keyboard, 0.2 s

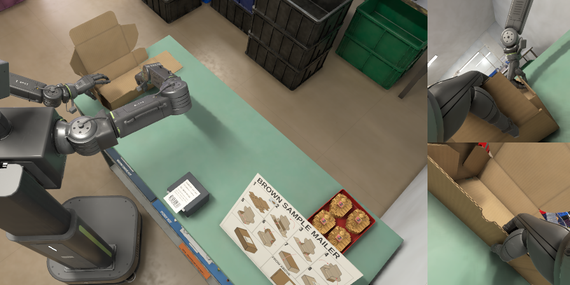R -266 1258 961, 5 100 -4, -69 6 72, 0, tips 13 32 103, 17 41 102, 5 42 103, -10 40 100, -23 43 92. L -426 1176 889, 44 82 37, -63 57 -53, 81, tips 13 9 104, 18 -88 105, 3 -89 105, -11 -90 102, -23 -86 87. Base. Camera 2084, 4 88 48, 100 -4 0

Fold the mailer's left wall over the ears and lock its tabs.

L> a10 r4 s5 thumb 0 -3 0 index 0 4 1 middle 0 2 0 ring 0 5 0 little 0 2 1
